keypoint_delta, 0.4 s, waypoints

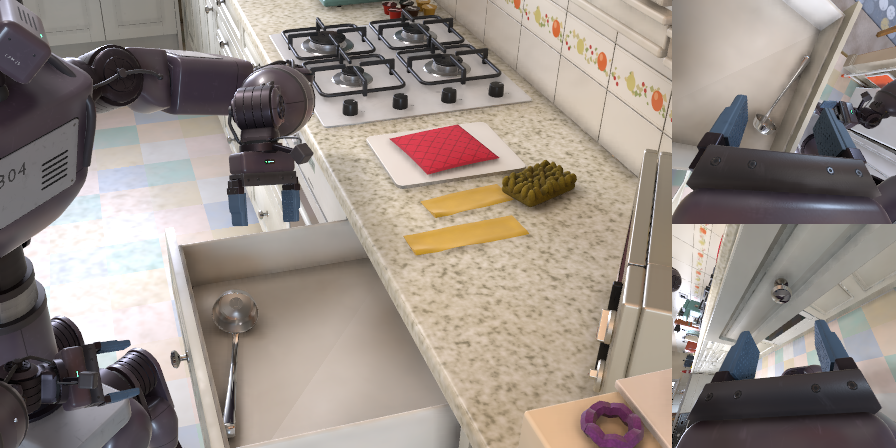R -353 987 1080, 82 24 51, 24 67 -70, 70. L -115 750 1181, 6 86 -51, -84 -23 -49, 82. Camera 1040, 0 54 84, 100 0 0

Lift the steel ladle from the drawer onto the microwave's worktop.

R498500499500500501499500501 L457594454480540563519501523
